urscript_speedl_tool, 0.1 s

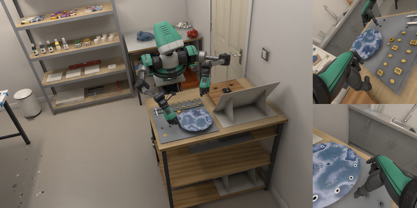R 7 1178 1369, 32 94 11, 31 1 -95, 72, tips 15 -12 123, 15 106 124, 6 44 74, -10 40 66, -22 39 60. L 224 1132 1619, -1 100 2, 30 -2 95, 27, tips 16 -18 107, 16 -76 108, 6 -43 74, -10 -40 65, -21 -40 59. Base. Camera 1246, -7 59 81, 99 12 0

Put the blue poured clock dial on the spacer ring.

speedl(in_tool([0.000, 0.000, 0.000, 0.00, 0.00, 0.00]), a=5) # right
rq_move(64) # right
set_thumb([0.000, 0.000, 0.000]) # right
set_index([0.000, 0.000, 0.000]) # right
set_middle([0.000, 0.000, 0.000]) # right
set_ring([0.000, 0.000, 0.000]) # right
set_little([0.000, 0.000, 0.000]) # right
speedl(in_tool([0.000, -0.075, 0.001, 0.08, 0.14, -0.66]), a=5) # left
rq_move(136) # left
set_thumb([-0.001, 0.043, 0.052]) # left
set_index([-0.002, -0.059, 0.052]) # left
set_middle([0.000, 0.000, 0.000]) # left
set_ring([0.000, 0.000, 0.000]) # left
set_little([0.000, 0.000, 0.000]) # left
set_base([0.000, 0.000, 0.00])
